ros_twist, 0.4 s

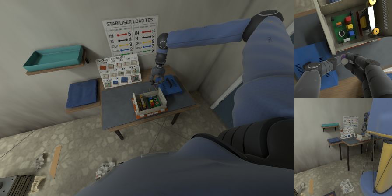R 714 -294 958, 2 6 -100, 35 94 7, 9, tips 0 -16 176, 15 16 178, -15 15 177. Base. Head -17 53. Camera 128 -29 1585, 58 -17 -80, -29 -96 0

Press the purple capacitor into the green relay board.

twist: {linear: {x: -0.125, y: 0.037, z: -0.006}, angular: {x: 0.00, y: 0.00, z: -1.45}}
gripper: {position: 0.000}
thumb: {thumb_x: 0.000, thumb_y: 0.000, thumb_z: 0.000}
index: {index_x: 0.000, index_y: 0.000, index_z: 0.000}
middle: {middle_x: 0.000, middle_y: 0.000, middle_z: 0.000}
cmd_vel: {linear: {x: 0.000, y: 0.000}, angular: {z: 0.000}}
head: {pan: 0.00, tilt: 0.00}
